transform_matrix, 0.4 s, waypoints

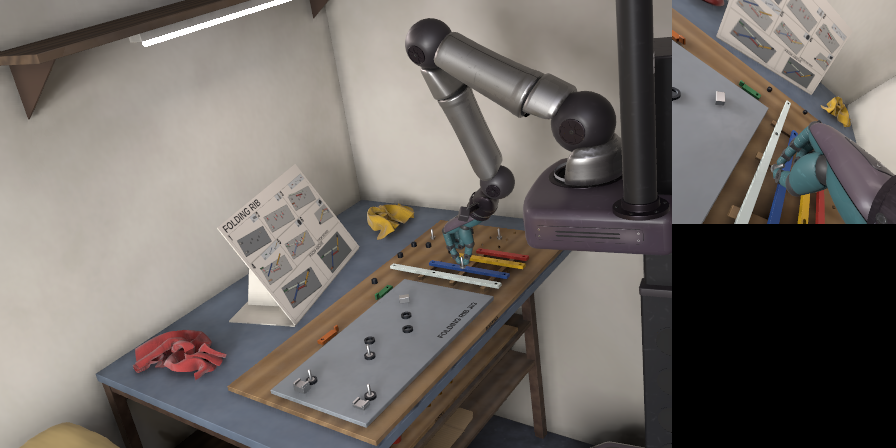R 395 -129 834, 0 0 -100, 97 -23 0, 0, tips 15 36 124, 16 55 126, 7 44 71, -10 41 64, -21 39 58. Base. Camera -252 1378 1661, 50 -77 -38, -86 -47 -18
matrix: 0.230 0.973 -0.001 0.395 0.973 -0.230 -0.002 -0.129 -0.002 -0.001 -1.000 0.834; gripper: 0.000; thumb: 0.015 0.036 0.124; index: 0.016 0.055 0.126; middle: 0.007 0.044 0.071; ring: -0.010 0.041 0.064; little: -0.021 0.039 0.058
base: 0.000 0.000 0.000

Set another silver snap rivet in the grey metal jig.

matrix: -0.081 0.997 -0.001 0.450 0.997 0.081 0.002 0.029 0.002 -0.001 -1.000 0.835; thumb: 0.015 0.039 0.124; index: 0.016 0.053 0.125; ring: -0.010 0.041 0.063
